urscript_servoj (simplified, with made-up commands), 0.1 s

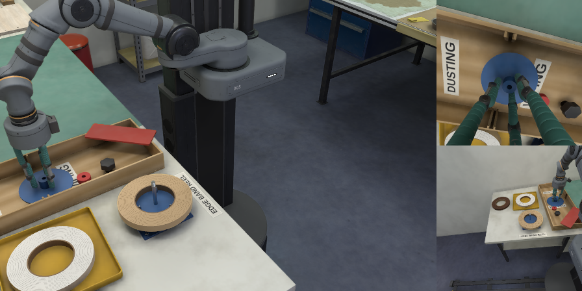R joints 95 -4 54 85 -12 48 -159, 42 -588 31, 1 0 -100, -82 57 -1, 38. Torso joints 739. Base. Camera 1052 -700 833, -66 45 -61, 56 83 0
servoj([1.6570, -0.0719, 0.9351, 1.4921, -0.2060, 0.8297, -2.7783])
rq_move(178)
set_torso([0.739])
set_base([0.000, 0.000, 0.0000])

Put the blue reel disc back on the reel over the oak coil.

servoj([1.6572, -0.0717, 0.9337, 1.4959, -0.2050, 0.8257, -2.7775])
rq_move(223)
